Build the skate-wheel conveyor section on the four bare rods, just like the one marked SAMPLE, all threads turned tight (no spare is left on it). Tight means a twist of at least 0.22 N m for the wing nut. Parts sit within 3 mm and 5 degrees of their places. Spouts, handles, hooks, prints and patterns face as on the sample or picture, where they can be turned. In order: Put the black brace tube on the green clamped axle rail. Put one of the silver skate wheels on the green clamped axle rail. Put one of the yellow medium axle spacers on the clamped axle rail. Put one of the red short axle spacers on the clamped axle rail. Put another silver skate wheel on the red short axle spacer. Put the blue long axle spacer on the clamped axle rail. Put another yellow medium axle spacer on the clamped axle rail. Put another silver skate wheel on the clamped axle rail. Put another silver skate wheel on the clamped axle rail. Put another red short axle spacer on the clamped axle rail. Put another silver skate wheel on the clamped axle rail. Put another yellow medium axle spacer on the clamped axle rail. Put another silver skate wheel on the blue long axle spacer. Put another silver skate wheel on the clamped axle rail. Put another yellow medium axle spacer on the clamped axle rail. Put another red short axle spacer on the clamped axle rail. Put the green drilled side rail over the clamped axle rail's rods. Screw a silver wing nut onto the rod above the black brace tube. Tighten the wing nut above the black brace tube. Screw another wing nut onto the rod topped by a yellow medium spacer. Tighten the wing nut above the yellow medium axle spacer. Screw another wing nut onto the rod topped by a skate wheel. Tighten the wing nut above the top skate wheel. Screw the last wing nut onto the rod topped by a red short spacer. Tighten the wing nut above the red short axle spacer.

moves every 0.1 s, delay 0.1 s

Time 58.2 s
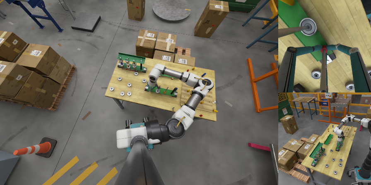C569 R527749358500600500402500479014t500485699i511506699m489506699e608661325

hold
hold
hold
R499499499t500507498i493495497m507494497
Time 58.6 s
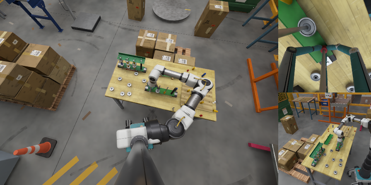C569 R527750358500600500402500479014t500485698i511506699m489506699e608662325

Rt500500501i500500501m501500500
Rt500499500i501500500m499501500
Rt500499500i501501500m499501500
Rt500498499i502501499m498501499
Rt500497500i502501500m498501500
Rt500495500i506503500m495503500
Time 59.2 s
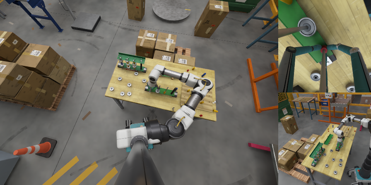C569 R527750358500600500402500479018t500483699i513507699m487507699e608662325

Rm495503501
Rt500498501i504503501
hold
R499495499i501501500
